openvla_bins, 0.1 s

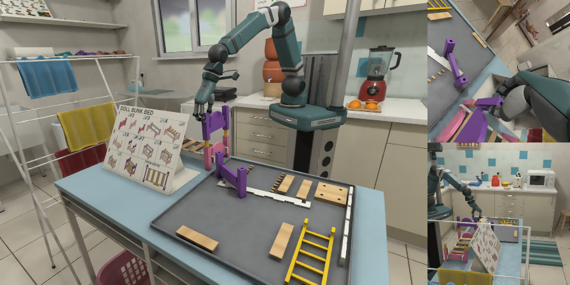R -32 -99 862, 3 80 60, -59 50 -63, 17, tips 15 32 124, 22 63 125, 4 64 125. Base. Camera 462, -4 -93 -37

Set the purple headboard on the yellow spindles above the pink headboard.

128 128 128 128 128 128 60 128 126 128 128 130 128 128 130 128 128 128 128
